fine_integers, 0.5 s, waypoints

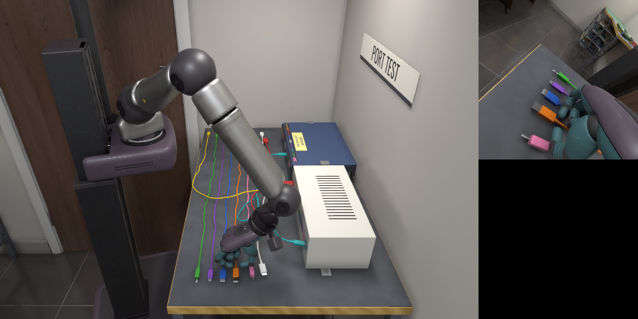R 251 -409 -1, 0 0 -100, -96 26 0, 7, tips 17 31 106, 18 63 108, 7 43 74, -10 41 65, -21 39 60. Base. Camera 104 -1018 710, 21 82 -52, 97 -26 -1
25069,-40905,-142,19061,-24969,40,695,1667,3135,10624,1767,6316,10794,665,4346,7356,-958,4068,6544,-2117,3914,5971,0,0,0

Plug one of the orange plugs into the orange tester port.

24918,-41204,-283,19017,-24968,-1,762,1870,3085,10660,1767,6212,10793,663,4351,7372,-960,4071,6559,-2061,3887,5961,2,-4,0
